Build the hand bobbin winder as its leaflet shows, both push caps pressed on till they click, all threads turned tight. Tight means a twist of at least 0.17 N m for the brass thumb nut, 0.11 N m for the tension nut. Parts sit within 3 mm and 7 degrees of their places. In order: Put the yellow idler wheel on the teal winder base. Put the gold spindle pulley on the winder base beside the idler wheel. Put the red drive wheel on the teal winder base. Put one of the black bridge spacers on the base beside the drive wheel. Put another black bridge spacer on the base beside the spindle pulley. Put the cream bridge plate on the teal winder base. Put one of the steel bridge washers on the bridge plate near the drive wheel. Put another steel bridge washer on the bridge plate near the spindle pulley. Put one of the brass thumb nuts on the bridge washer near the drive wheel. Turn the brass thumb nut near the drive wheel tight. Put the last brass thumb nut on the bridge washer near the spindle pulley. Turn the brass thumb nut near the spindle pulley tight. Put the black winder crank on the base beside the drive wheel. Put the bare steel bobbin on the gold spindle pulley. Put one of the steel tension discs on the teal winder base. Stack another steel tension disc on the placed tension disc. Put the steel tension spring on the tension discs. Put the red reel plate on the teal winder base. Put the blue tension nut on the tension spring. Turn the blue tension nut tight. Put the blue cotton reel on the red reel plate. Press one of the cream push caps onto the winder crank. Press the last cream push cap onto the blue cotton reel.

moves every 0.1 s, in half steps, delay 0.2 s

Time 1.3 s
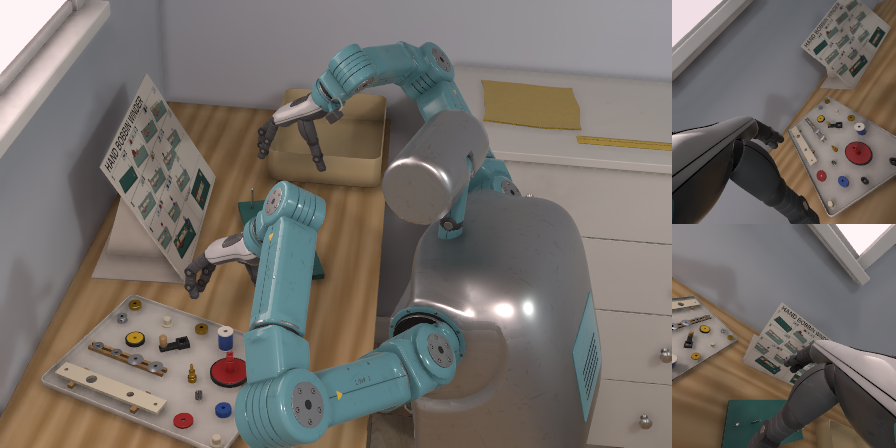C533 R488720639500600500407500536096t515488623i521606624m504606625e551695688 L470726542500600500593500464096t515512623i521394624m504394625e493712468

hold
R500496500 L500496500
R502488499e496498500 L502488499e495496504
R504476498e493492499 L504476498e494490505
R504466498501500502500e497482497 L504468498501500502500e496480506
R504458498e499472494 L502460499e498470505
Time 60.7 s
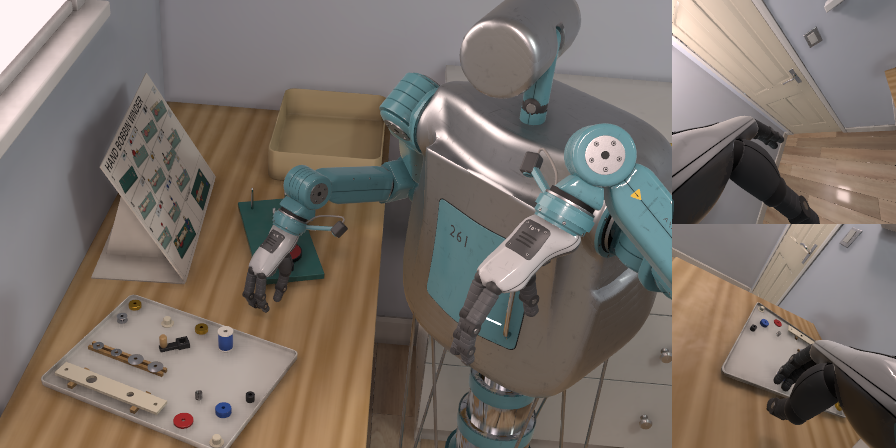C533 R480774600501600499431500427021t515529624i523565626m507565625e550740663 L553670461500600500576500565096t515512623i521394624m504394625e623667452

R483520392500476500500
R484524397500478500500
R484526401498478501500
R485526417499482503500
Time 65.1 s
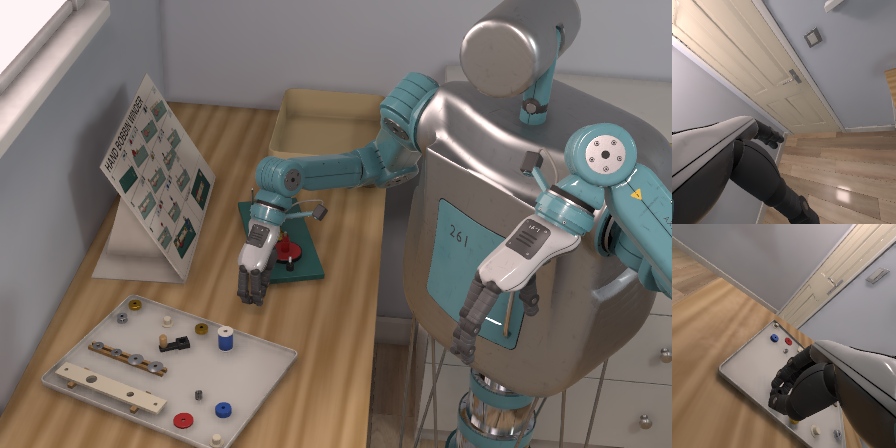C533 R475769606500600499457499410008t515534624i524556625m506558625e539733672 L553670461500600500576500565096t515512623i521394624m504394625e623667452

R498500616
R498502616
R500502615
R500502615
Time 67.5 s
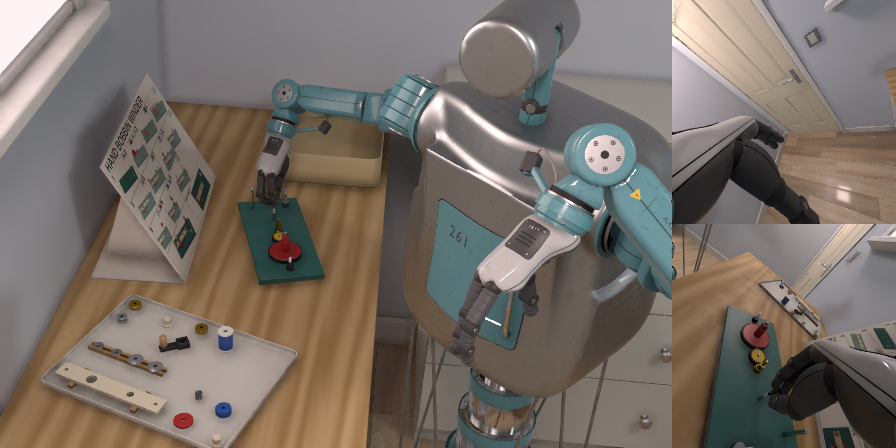C533 R478778696499600500457500410008t515534624i524556625m506558625e543717684 L553670461500600500576500565096t515512623i521394624m504394625e623667452

R497518499
R500520500
R500524500
R500526500
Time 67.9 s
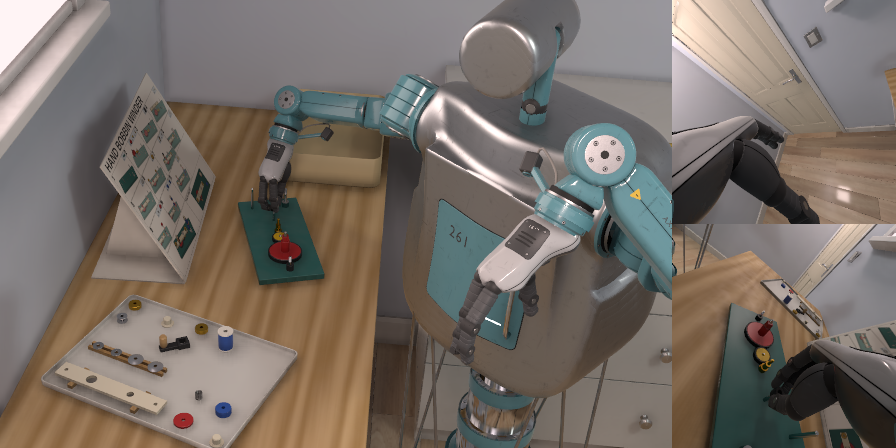C533 R477781696499600500457499410008t515534624i524556625m506558625e543718683 L553670461500600500576500565096t515512623i521394624m504394625e623667452

R500526500
R500520500
R500510500
hold
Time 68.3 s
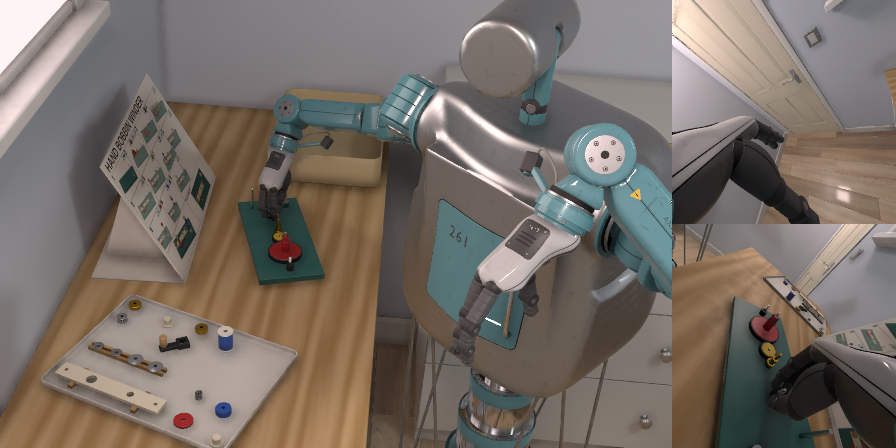C533 R477787696499600500457499410008t515534624i524556625m506558625e541720682 L553670461500600500576500565096t515512623i521394624m504394625e623667452

hold
Rt500508498i499496499m500496499
Rt500503499i500498499m500499499
Rt500499500i500501500m500501500
Rt500499500i500501500
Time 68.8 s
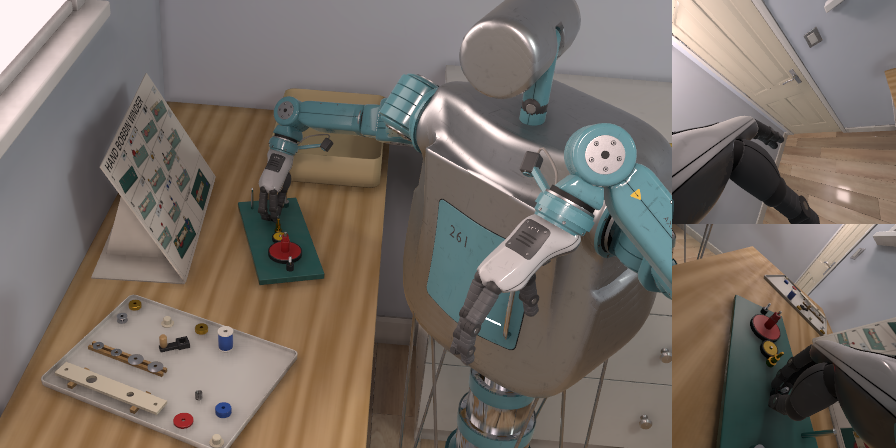C533 R477787696499600500457500410008t515534624i524556626m506558626e541720682 L553670461500600500576500565096t515512623i521394624m504394625e623667452

Rt500498500i500502500m500502500
Rt500498500i500503500m500503500
Rt500495500i500507500m500506500
Rt500496500
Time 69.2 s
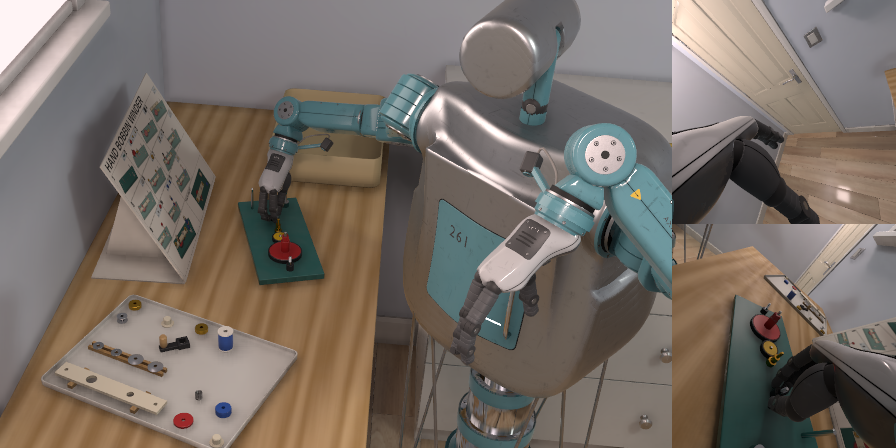C533 R477787696499600500457500410012t515532624i524558626m506560626e541720682 L553670461500600500576500565096t515512623i521394624m504394625e623667452

Rt500498500
hold
R500498500
R500482500
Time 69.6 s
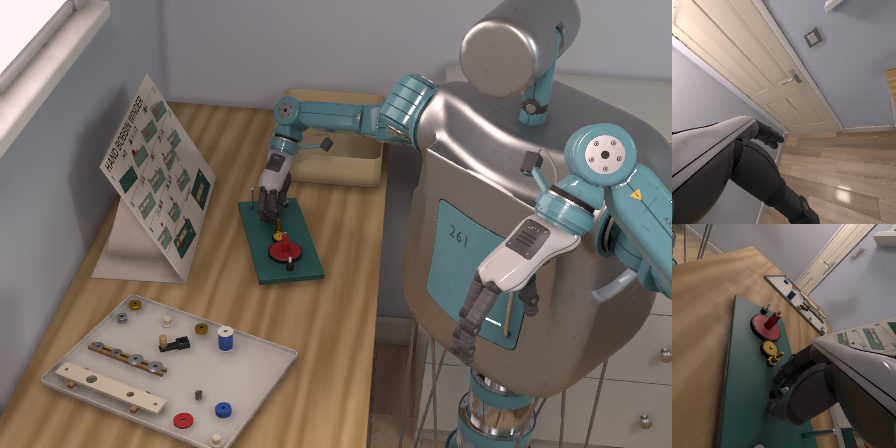C533 R477787696499600500457500410022t515528624i524565626m506565626e541720682 L553670461500600500576500565096t515512623i521394624m504394625e623667452

R499466498
R496454493
R495452487
R491462480
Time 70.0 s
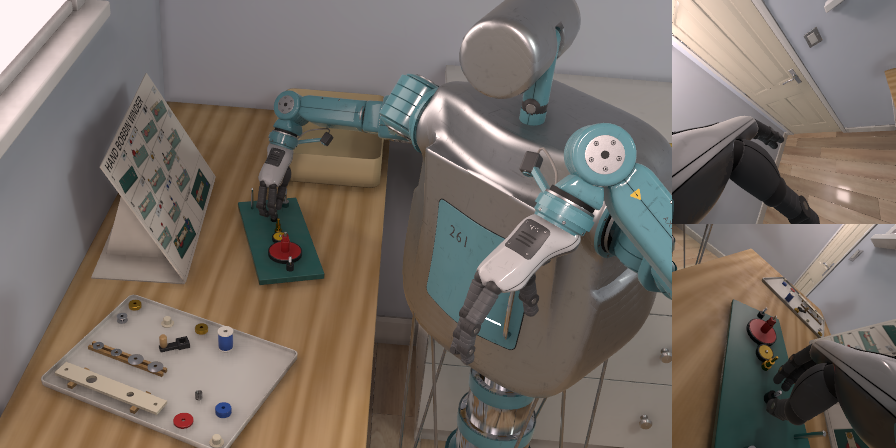C533 R477782695499600500457500410022t515528624i524565626m506565626e542719683 L553670461500600500576500565096t515512623i521394624m504394625e623667452

R490474478
R494486485
R499496494
hold
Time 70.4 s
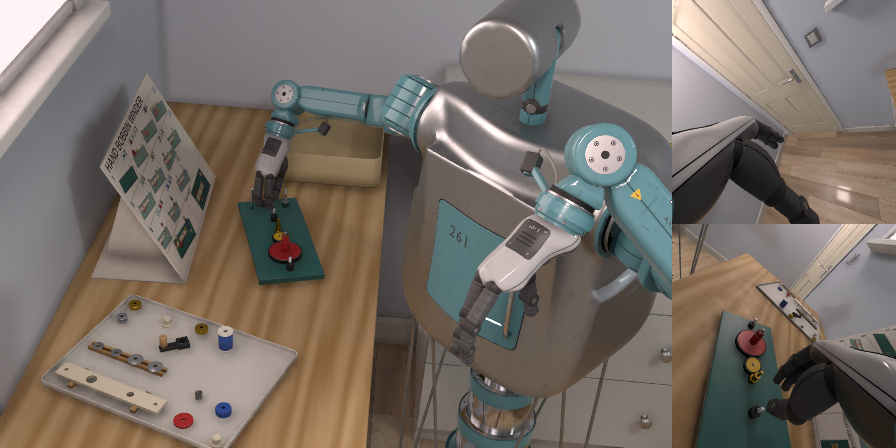C533 R475775691499600500457500410022t515528624i524565626m506565626e544717684 L553670461500600500576500565096t515512623i521394624m504394625e623667452

hold
Rt501499500i500502500m500499499
Rt500491502i499512502m499492494
Rt500476502i498527502m499481477
Rt500466500i495531500m500480461
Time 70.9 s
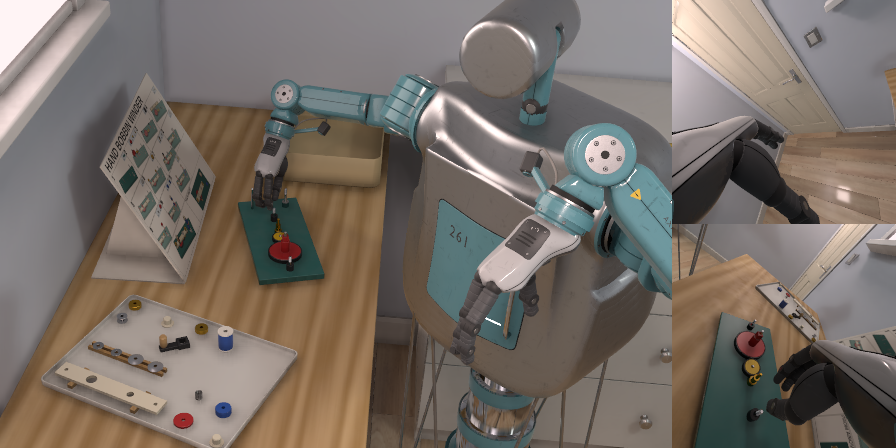C533 R475775691499600500457500410022t515528624i524566626m506565625e545717684 L553670461500600500576500565096t515512623i521394624m504394625e623667452

Rt501471498i492529496m501488462
Rt500480496i494517496m501496474
Ri496508497
Rm500499494
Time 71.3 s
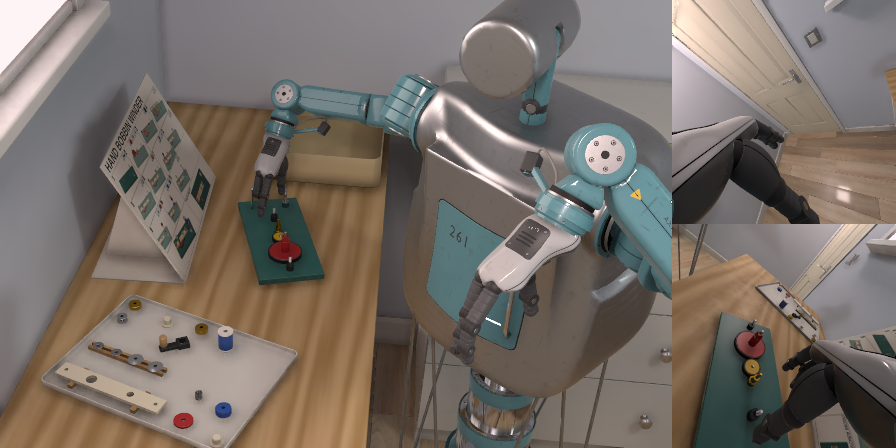C533 R475775691499600500457499410066t515493624i517603625m506544581e545717684 L553670461500600500576500565096t515512623i521394624m504394625e623667452

Rm500500496
hold
hold
hold
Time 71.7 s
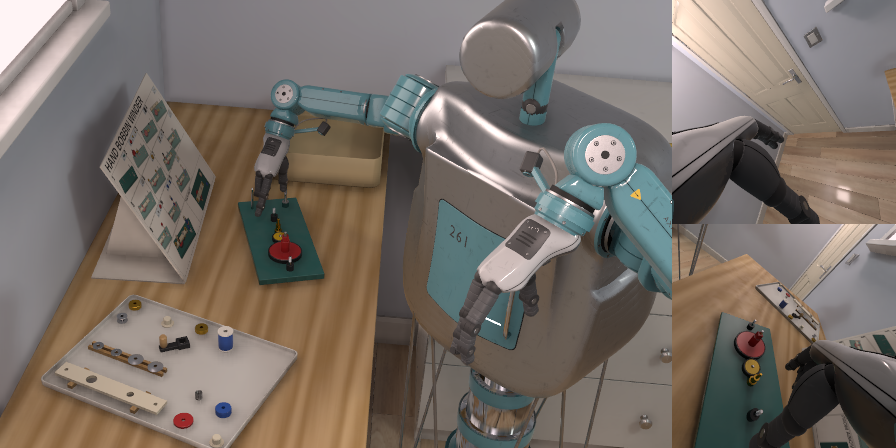C533 R475775691499600500457499410069t515488623i516602625m506543575e545717684 L553670461500600500576500565096t515512623i521394624m504394625e623667452

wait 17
R487496477t501501501i500502499
R476492454t500504501i499500500
R466490432
R462490420t500506501i500499500
R458488413t500505502i500498501m500500499e485504497
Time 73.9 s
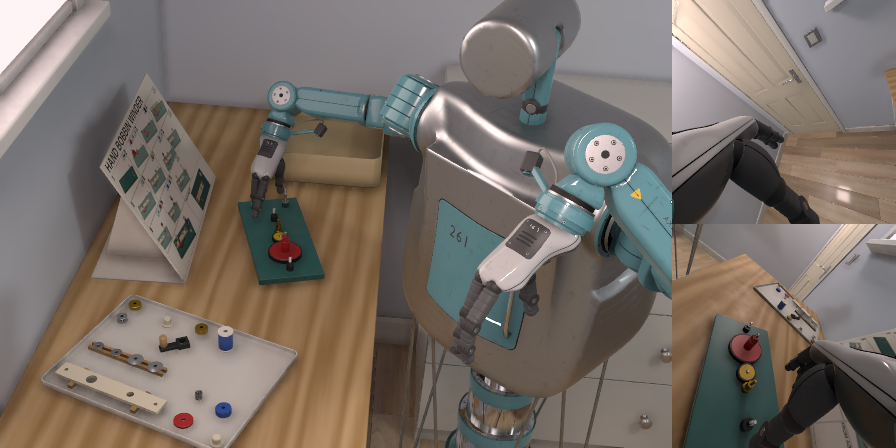C533 R473774687499600500457500410068t515489623i515601625m506543575e545718683 L553670461500600500576500565096t515512623i521394624m504394625e623667452

R458488413t500509502i500493502m500500497
R458488413t500503500i500497500m500501500
R459488415t500502500
R458490416t500497499i500504499m500500502
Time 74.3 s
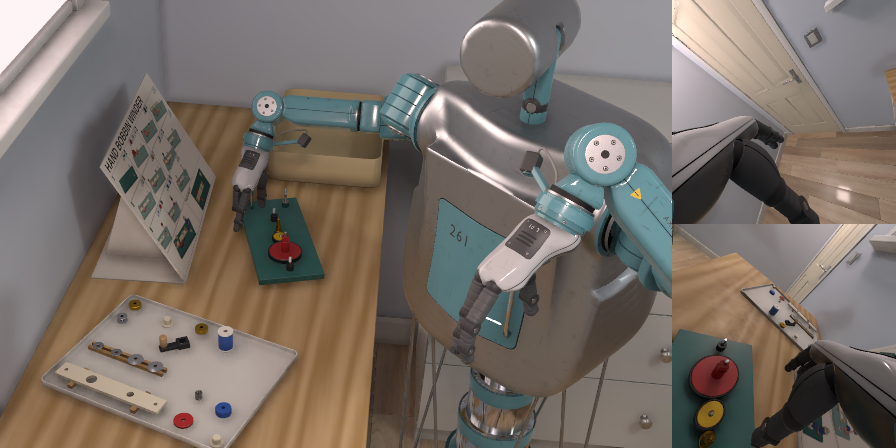C533 R465772669499600500457500410060t515496625i515599626m506543573e542719683 L553669461500600500576500565096t515512623i521394624m504394625e623666452

R457492414t500502499i500501498
R458494413i500497498
R459496415500498500500t500504500i500493498
R459498415t500504499
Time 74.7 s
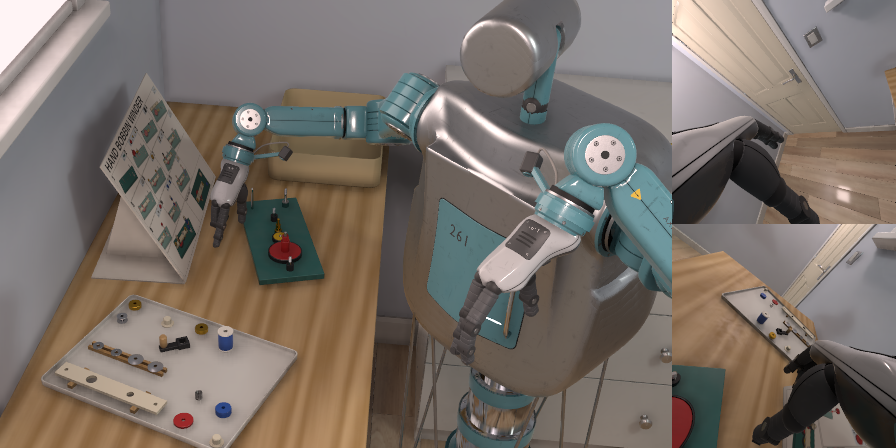C533 R456770651500600500457500410058t515498625i515597626m506544575e533721681 L553670461500600500576500565096t515512623i521394624m504394625e623667452

R458498413t500506496i500494493
R458500413498500501500i500495493
R459500415t500505493i500496492
R458500416t500503494i500497493
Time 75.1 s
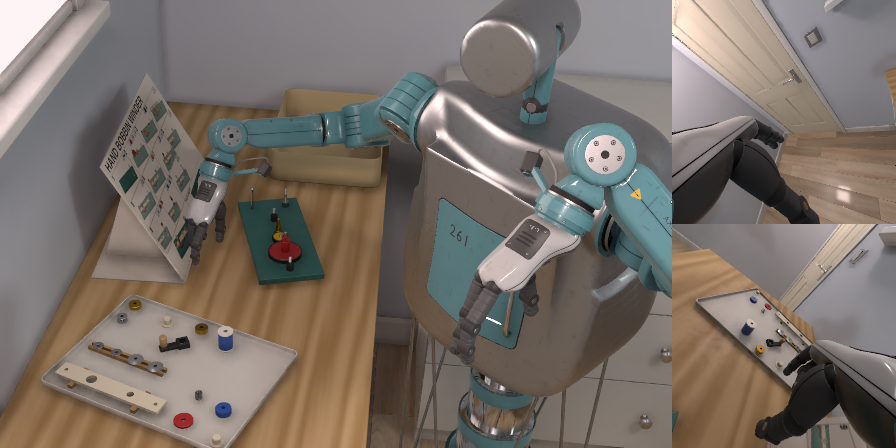C533 R446769630500600501458501409045t515505622i515586622m506544575e518721677 L553670461500600500576500565096t515512623i521394624m504394625e623666452

R458500416t500505491i500496492
R459502415t500505491i500496493
R458504413t500503499i500499500m500500499
R457510412t500505499i501496500m500500497
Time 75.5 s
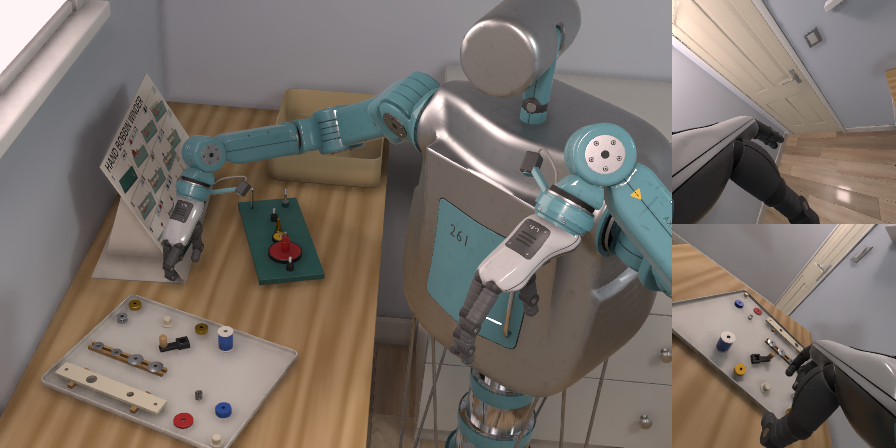C533 R437770613500600501458500409036t516511614i515581612m506544575e504721670 L553670461500600500576500565096t515512623i521394624m504394625e623666452

R456516410498498501500t500504496i500497498m500500499
R454526406t499502498i500498498
R452532403t500499497i500501497m500500502
R453538400i500502500m500500501
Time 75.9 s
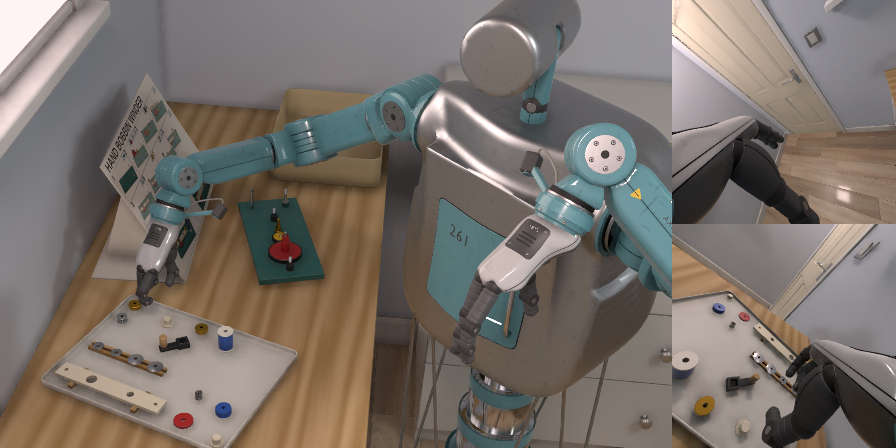C533 R429772596500600500459500409030t516516611i516577610m506544573e495723660 L553670461500600500576500565096t515512623i521394624m504394625e623666452

R453538400t500502499i500499500m500500499
R456538401t500501498i500499499m500500501
R459538406500500500500t500501500i500499500m500500501
R468538426t500502500i500498499m500500499
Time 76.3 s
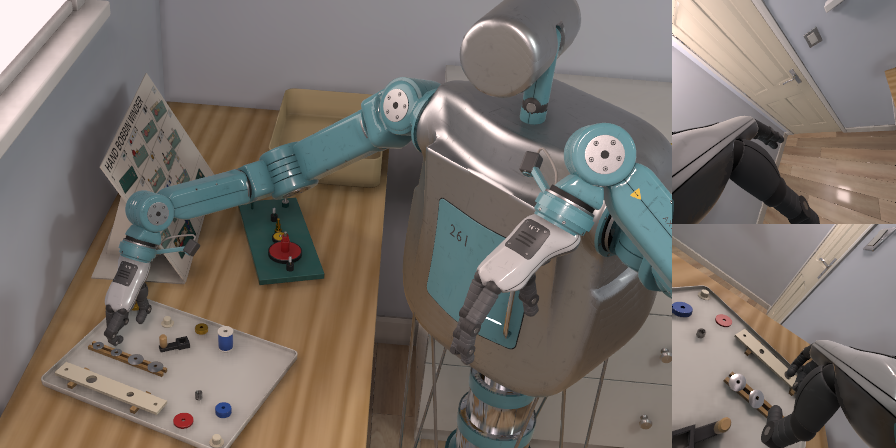C533 R419779576500600500459500409031t515515608i516578609m506543574e485728639 L553670461500600500576500565096t515512623i521394624m504394625e623666452

R479534450t500500499m500501500
R491522475t500500499m500500499
Rt501502499i501496499m500500499
Rt501501500i500500499m500500501
